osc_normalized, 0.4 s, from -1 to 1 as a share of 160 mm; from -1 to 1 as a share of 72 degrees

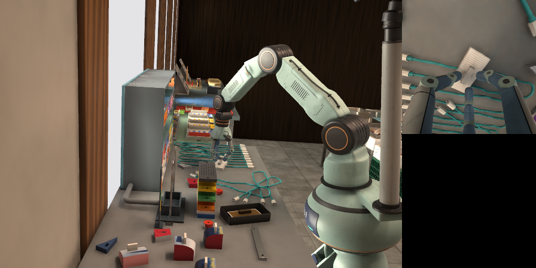R 354 -424 43, 0 1 -100, 97 -25 0, 32, tips 0 -24 147, 21 12 146, -20 12 147. Base. Camera 468 1254 577, -1 -97 -25, -100 0 7

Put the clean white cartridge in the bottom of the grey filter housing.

[0.001, -0.001, -0.075, 0.000, 0.000, 0.000, 0.55, 0.000, 0.000, 0.000, 0.000, 0.000, 0.000, 0.000, 0.000, 0.000, 0.000, 0.000, 0.000]
